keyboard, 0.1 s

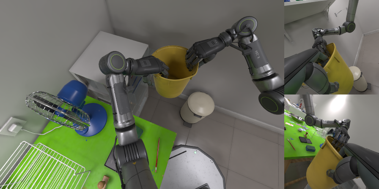R 231 543 392, -33 93 -14, -90 -36 -27, 0, tips 19 48 147, 20 64 149, 5 61 147, -15 61 144, -32 71 129. L 54 526 315, 28 96 6, -89 28 -36, 40, tips 18 -27 148, 25 -84 149, 5 -85 149, -15 -85 144, -33 -93 130. Camera 1542, -4 91 42, 100 4 0

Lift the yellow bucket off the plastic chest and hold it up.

R> j1 L> r15 j1 z13 thumb 0 2 0 index 0 -2 0 middle 0 -2 0 ring 0 -2 0 little 0 -2 0
